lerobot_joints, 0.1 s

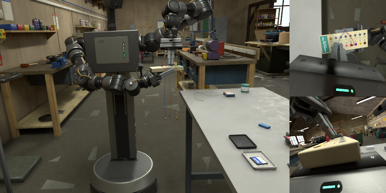R joints 56 -19 -60 51 -23 38 -138, 498 337 231, -16 92 36, 98 17 -1, 60. L joints 143 54 -123 127 -69 10 -29, 484 344 264, 39 -7 -92, -17 -99 0, 4. Torso joints 723. Camera 1648 224 420, -96 -2 -27, 0 100 -4
{"right_j1.pos": 56.0, "right_j2.pos": -18.7, "right_j3.pos": -59.6, "right_j4.pos": 50.9, "right_j5.pos": -23.3, "right_j6.pos": 38.3, "right_j7.pos": -138.1, "right_grip.pos": 54, "left_j1.pos": 143.2, "left_j2.pos": 54.2, "left_j3.pos": -123.4, "left_j4.pos": 127.3, "left_j5.pos": -69.4, "left_j6.pos": 10.0, "left_j7.pos": -29.0, "left_grip.pos": 4, "t1.pos": 722.8}

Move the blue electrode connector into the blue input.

{"right_j1.pos": 55.8, "right_j2.pos": -19.0, "right_j3.pos": -59.3, "right_j4.pos": 51.0, "right_j5.pos": -22.9, "right_j6.pos": 38.3, "right_j7.pos": -137.9, "right_grip.pos": 41, "left_j1.pos": 142.6, "left_j2.pos": 54.2, "left_j3.pos": -123.7, "left_j4.pos": 127.4, "left_j5.pos": -69.2, "left_j6.pos": 9.7, "left_j7.pos": -29.0, "left_grip.pos": 0, "t1.pos": 722.9}
